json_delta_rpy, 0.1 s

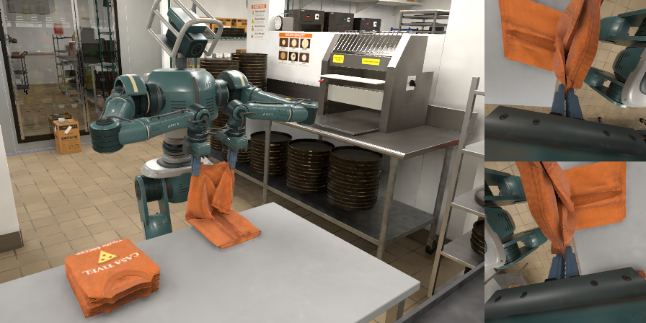R 273 -73 209, -14 -1 -99, 99 2 -14, 4. L 266 78 208, -15 -1 -99, -99 -2 15, 4. Base. Camera 1412 -633 675, -79 52 -32, 55 84 2

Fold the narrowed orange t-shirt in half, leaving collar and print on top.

{"right": {"position": {"x": 4.9, "y": -0.4, "z": -4.3}, "grip": 0.01}, "left": {"position": {"x": 4.8, "y": 0.4, "z": -4.5}, "grip": 0.01}}
